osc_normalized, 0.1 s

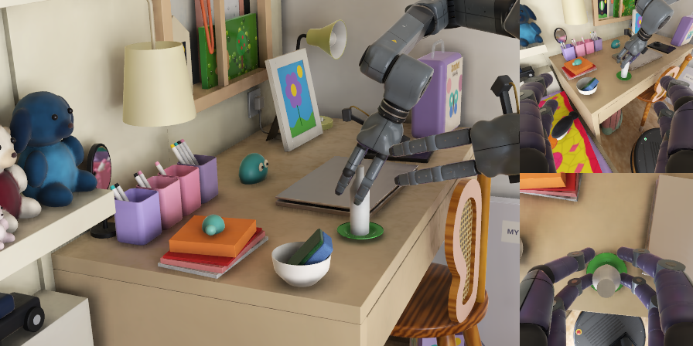R 465 -360 104, 34 -27 -90, -62 -78 0, 31, tips 22 -25 176, 22 25 176, -22 27 176, -22 -27 176. L 519 73 300, 11 -93 -36, -99 -11 -2, 151, tips 22 88 176, 22 -88 176, -22 -88 176, -22 88 176. Camera 1165 1030 649, -32 -90 -31, -94 35 -4

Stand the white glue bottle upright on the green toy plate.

[0.000, 0.000, 0.000, 0.000, 0.000, 0.000, 0.22, 0.000, -0.056, 0.000, 0.000, 0.056, 0.000, 0.000, 0.062, 0.012, 0.000, -0.063, 0.012, 0.000, 0.000, 0.000, 0.000, 0.000, 0.000, -1.00, 0.000, 0.000, 0.000, 0.000, 0.000, 0.000, 0.000, 0.000, 0.000, 0.000, 0.000, 0.000]
